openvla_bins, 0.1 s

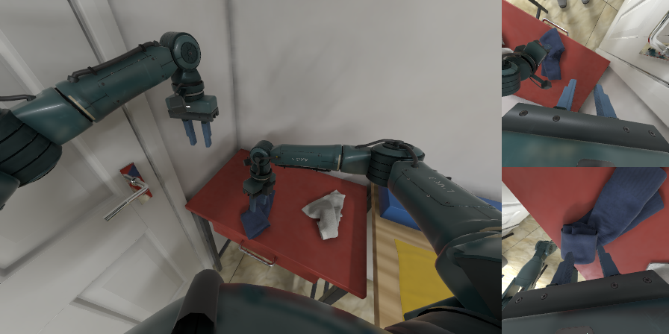R 26 134 609, -4 84 54, 71 -36 61, 44. L -140 -72 474, 0 76 65, -98 -14 16, 34. Base. Camera 1379, 0 -76 -65

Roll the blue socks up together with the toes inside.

121 134 123 141 147 129 102 128 128 128 128 128 128 79 128 128 128
